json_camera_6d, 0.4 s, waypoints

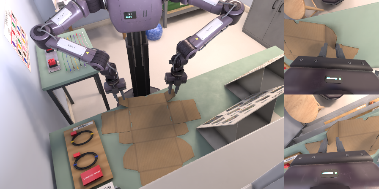R -123 21 1087, 21 70 68, 97 -24 -6, 28. L 176 -17 1097, -6 75 66, 99 -7 16, 27. Base. Camera 1764, -6 -63 -78
{"right": {"position": [-0.123, 0.021, 1.087], "rotation": [-0.115, -0.671, 0.733, 0.970, -0.235, -0.063], "gripper": 0.028}, "left": {"position": [0.176, -0.017, 1.097], "rotation": [-0.161, -0.663, 0.731, 0.985, -0.066, 0.158], "gripper": 0.027}, "base": [0.000, 0.000, 0.000]}

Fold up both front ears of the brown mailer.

{"right": {"position": [-0.058, 0.005, 1.081], "rotation": [-0.093, -0.677, 0.731, 0.924, -0.331, -0.190], "gripper": 0.026}, "left": {"position": [0.109, -0.015, 1.085], "rotation": [-0.184, -0.668, 0.721, 0.958, 0.042, 0.283], "gripper": 0.026}, "base": [0.000, 0.000, 0.000]}
